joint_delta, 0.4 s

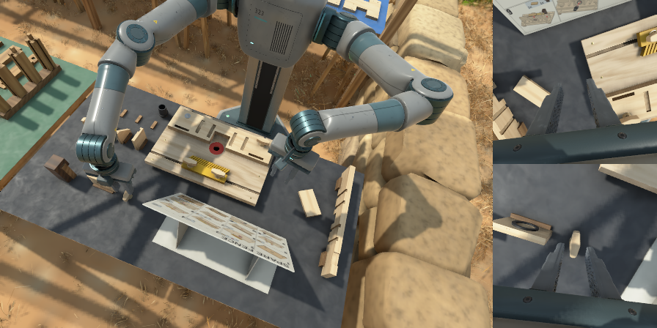R joints 94 16 -117 37 -66 78 7, 821 -255 872, 0 0 -100, -18 98 0, 36. L joints 108 39 -104 98 -77 86 47, 624 218 998, 0 0 -100, -17 -99 0, 40. Torso joints 660. Base. Camera 1047 154 1748, -48 -6 -87, -34 93 13

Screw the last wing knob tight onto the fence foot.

R487496500491498491496500 L500499500499500500500500 B500500500
